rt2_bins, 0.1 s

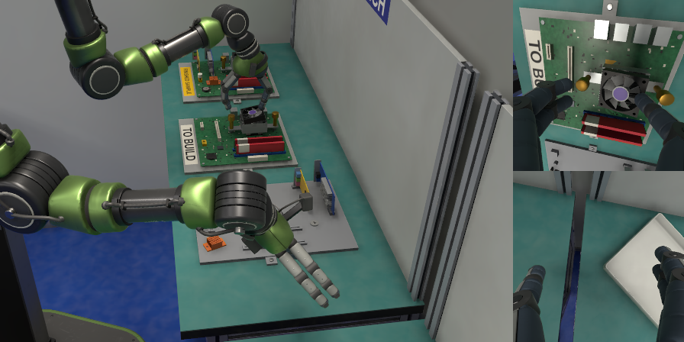R 698 -104 166, 59 13 -79, 52 -81 26, 126, tips 0 -75 146, 12 74 147, -12 74 147. L 387 533 95, -15 -6 -99, 89 43 -16, 75, tips 0 53 145, 12 -39 146, -12 -39 147. Base. Camera 806 -868 920, -21 79 -58, 96 27 2

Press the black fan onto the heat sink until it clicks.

0 128 128 128 128 128 128 0 128 128 128 128 128 128 128 128 128 128 128 128 128 128 128 135 128 126 128 128 128 128 128 128 128 128 128 128
